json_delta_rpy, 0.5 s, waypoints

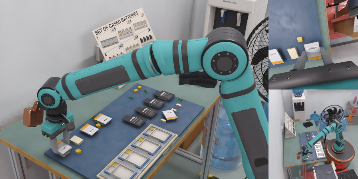R 760 276 50, 0 1 -100, 2 100 1, 45. Camera 34 904 863, 47 -71 -53, -84 -55 0

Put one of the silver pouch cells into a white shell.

{"arm": {"position": {"x": -196.1, "y": -21.8, "z": 18.7}, "rotation": {"roll": -0.1, "pitch": -0.1, "yaw": 0.0}, "grip": 0.38}}
